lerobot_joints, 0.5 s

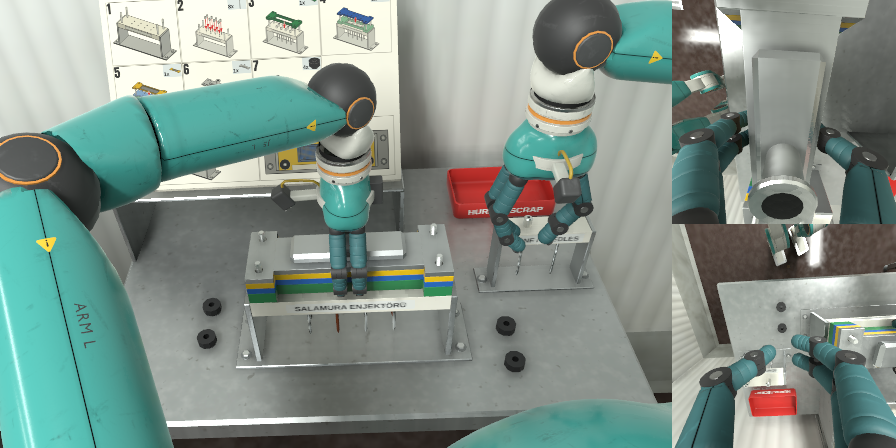R joints 109 79 -53 126 -66 102 -172, 377 -198 218, 0 1 -100, 36 93 1, 17, tips 0 -18 145, 12 16 146, -12 16 146. L joints 131 39 -92 91 -69 80 55, 483 -17 144, 0 0 -100, 94 -35 0, 55, tips 0 36 146, 12 -36 147, -12 -37 147. Torso joints 402. Base. Camera -24 165 692, 71 -24 -66, -36 -93 -5
{"right_j1.pos": 109.2, "right_j2.pos": 79.2, "right_j3.pos": -53.4, "right_j4.pos": 126.4, "right_j5.pos": -66.2, "right_j6.pos": 101.6, "right_j7.pos": -172.2, "right_grip.pos": 13, "right_thumb_x.pos": 0.0, "right_thumb_y.pos": -17.5, "right_thumb_z.pos": 145.4, "right_index_x.pos": 11.5, "right_index_y.pos": 16.0, "right_index_z.pos": 146.4, "right_middle_x.pos": -11.5, "right_middle_y.pos": 16.3, "right_middle_z.pos": 146.3, "left_j1.pos": 131.3, "left_j2.pos": 39.3, "left_j3.pos": -91.5, "left_j4.pos": 90.6, "left_j5.pos": -69.3, "left_j6.pos": 79.8, "left_j7.pos": 55.4, "left_grip.pos": 44, "left_thumb_x.pos": 0.0, "left_thumb_y.pos": 36.0, "left_thumb_z.pos": 145.7, "left_index_x.pos": 11.5, "left_index_y.pos": -36.5, "left_index_z.pos": 146.9, "left_middle_x.pos": -11.5, "left_middle_y.pos": -36.5, "left_middle_z.pos": 146.6, "t1.pos": 402.4, "forward.pos": 0.0, "left.pos": 0.0, "turn_left.pos": 0.0}

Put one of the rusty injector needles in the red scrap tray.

{"right_j1.pos": 109.2, "right_j2.pos": 79.2, "right_j3.pos": -53.3, "right_j4.pos": 126.5, "right_j5.pos": -66.1, "right_j6.pos": 101.6, "right_j7.pos": -172.6, "right_grip.pos": 14, "right_thumb_x.pos": 0.0, "right_thumb_y.pos": -17.6, "right_thumb_z.pos": 145.3, "right_index_x.pos": 11.5, "right_index_y.pos": 16.6, "right_index_z.pos": 146.4, "right_middle_x.pos": -11.5, "right_middle_y.pos": 16.8, "right_middle_z.pos": 146.4, "left_j1.pos": 132.0, "left_j2.pos": 39.5, "left_j3.pos": -91.0, "left_j4.pos": 90.3, "left_j5.pos": -68.7, "left_j6.pos": 80.6, "left_j7.pos": 55.2, "left_grip.pos": 29, "left_thumb_x.pos": 0.0, "left_thumb_y.pos": -7.7, "left_thumb_z.pos": 126.7, "left_index_x.pos": 11.5, "left_index_y.pos": -0.7, "left_index_z.pos": 135.5, "left_middle_x.pos": -11.5, "left_middle_y.pos": -0.8, "left_middle_z.pos": 135.6, "t1.pos": 402.5, "forward.pos": 0.0, "left.pos": 0.2, "turn_left.pos": 0.0}
